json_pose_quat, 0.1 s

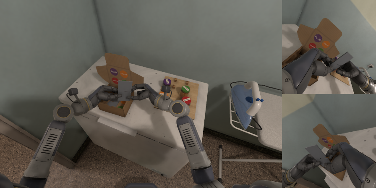R 511 52 187, 0 96 -26, 100 0 0, 20, tips 15 29 124, 23 65 126, 6 64 125, -10 40 66, -21 40 59. L 506 103 189, 9 -97 -24, -99 -10 4, 0, tips 15 -41 124, 24 -53 125, 6 -54 125, -10 -43 56, -22 -42 50. Base. Head 0 49. Camera 111 1 658, 65 0 -76, 0 -100 0
{"right": {"position": [0.511, 0.052, 0.187], "rotation": [0.430, -0.563, -0.562, -0.428], "gripper": 0.020, "thumb": [0.015, 0.029, 0.124], "index": [0.023, 0.065, 0.126], "middle": [0.006, 0.064, 0.125], "ring": [-0.010, 0.040, 0.066], "little": [-0.021, 0.040, 0.059]}, "left": {"position": [0.506, 0.103, 0.189], "rotation": [0.424, 0.593, -0.520, 0.446], "gripper": 0.000, "thumb": [0.015, -0.041, 0.124], "index": [0.024, -0.053, 0.125], "middle": [0.006, -0.054, 0.125], "ring": [-0.010, -0.043, 0.056], "little": [-0.022, -0.042, 0.050]}, "base": [0.000, 0.000, 0.000], "head": [0.001, 0.863]}

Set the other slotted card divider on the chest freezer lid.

{"right": {"position": [0.511, 0.023, 0.195], "little": [-0.021, 0.039, 0.060]}, "left": {"position": [0.507, 0.104, 0.190], "rotation": [0.420, 0.594, -0.522, 0.445], "thumb": [0.017, -0.059, 0.116], "index": [0.021, -0.044, 0.121], "middle": [0.005, -0.045, 0.121], "ring": [-0.011, -0.044, 0.055], "little": [-0.021, -0.041, 0.051]}, "head": [0.002, 0.861]}
